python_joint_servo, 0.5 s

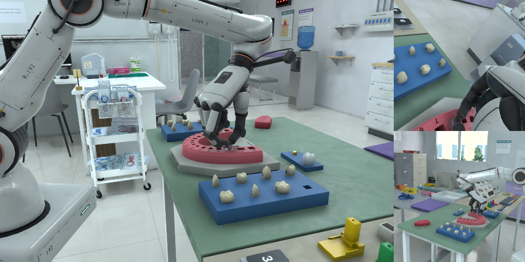R joints -24 29 76 -63 134 108, 560 147 57, 5 3 -100, -69 -72 -6, 1, tips 24 51 154, 26 81 156, 9 64 89, -14 61 79, -31 59 72. Torso joints 355. Base. Camera 571 -543 301, -12 95 -28, 99 12 -2
arm.servo_j([-0.416, 0.512, 1.320, -1.102, 2.341, 1.881])
arm.gripper.move(0.001)
arm.move_thumb(0.024, 0.051, 0.154)
arm.move_index(0.026, 0.081, 0.156)
arm.move_middle(0.009, 0.064, 0.089)
arm.move_ring(-0.014, 0.061, 0.079)
arm.move_little(-0.031, 0.059, 0.072)
torso.move(0.355)
base.move(0.000, 0.000, 0.000)

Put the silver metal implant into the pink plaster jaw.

arm.servo_j([-0.414, 0.516, 1.318, -1.102, 2.340, 1.880])
arm.gripper.move(0.010)
arm.move_thumb(0.024, 0.043, 0.154)
arm.move_index(0.025, 0.090, 0.156)
arm.move_middle(0.009, 0.063, 0.092)
arm.move_ring(-0.014, 0.060, 0.081)
arm.move_little(-0.031, 0.058, 0.074)
